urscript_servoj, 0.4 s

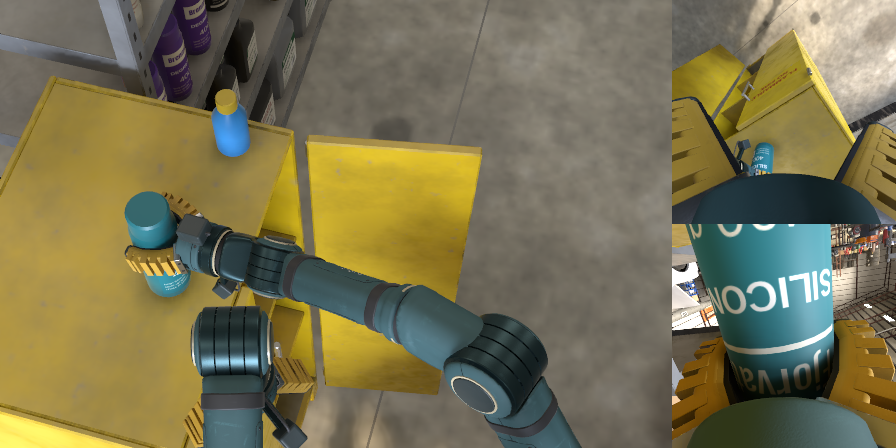R joints -39 40 -18 84 -44 -17 33, 711 142 1342, 78 61 -18, -62 79 0, 61. L joints -11 0 23 80 -18 110 29, 364 150 1494, 0 0 -100, 0 100 0, 87. Torso joints 193. Camera -53 249 2702, 42 -22 -88, -49 -87 -2
servoj([-0.6729, 0.7044, -0.3094, 1.4647, -0.7685, -0.3021, 0.5821]) # right
rq_move(75) # right
servoj([-0.1873, 0.0040, 0.3968, 1.3895, -0.3115, 1.9282, 0.5030]) # left
rq_move(1) # left
set_torso([0.193])

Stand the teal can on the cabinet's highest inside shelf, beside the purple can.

servoj([-0.6499, 0.6668, -0.2594, 1.4559, -0.8255, -0.2520, 0.6129]) # right
rq_move(126) # right
servoj([-0.1875, 0.0030, 0.3970, 1.3904, -0.3112, 1.9282, 0.5035]) # left
